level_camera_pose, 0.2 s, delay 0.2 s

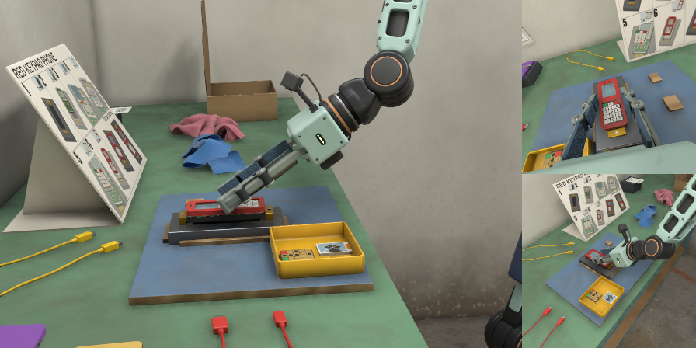R -55 303 987, -83 56 -4, -5 0 100, 49. Camera 375, -1 27 96, 100 4 0
R486576497417556496495500600049

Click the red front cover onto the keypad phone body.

R486578497417556496495500600039
